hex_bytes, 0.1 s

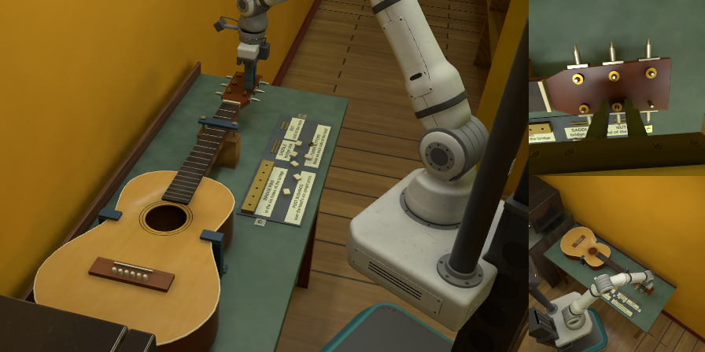R 4 819 1470, 0 100 0, 25 0 97, 21. Base. Camera 940, 3 61 79, 100 -5 0

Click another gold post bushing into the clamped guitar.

8008007D5800800800C0F800800800
